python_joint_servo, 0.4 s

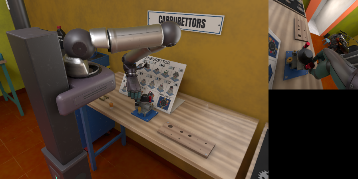R joints 35 88 56 110 93 -92 18, 359 -18 94, -1 0 -100, -58 -82 1, 8, tips 15 31 124, 16 62 125, 7 45 62, -10 43 56, -22 42 51. Torso joints 912. Base. Camera -316 -592 657, 66 58 -48, 65 -76 -2
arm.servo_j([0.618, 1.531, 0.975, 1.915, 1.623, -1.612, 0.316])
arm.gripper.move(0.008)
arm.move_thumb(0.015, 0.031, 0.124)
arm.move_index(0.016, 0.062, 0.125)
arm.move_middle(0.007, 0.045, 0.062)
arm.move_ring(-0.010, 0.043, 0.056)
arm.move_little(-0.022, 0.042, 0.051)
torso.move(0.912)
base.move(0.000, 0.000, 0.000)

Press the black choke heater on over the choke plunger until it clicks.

arm.servo_j([0.618, 1.531, 0.975, 1.916, 1.622, -1.611, 0.317])
arm.gripper.move(0.020)
arm.move_thumb(0.015, 0.022, 0.124)
arm.move_index(0.015, 0.071, 0.126)
arm.move_middle(0.007, 0.044, 0.068)
arm.move_ring(-0.010, 0.041, 0.060)
arm.move_little(-0.022, 0.041, 0.054)
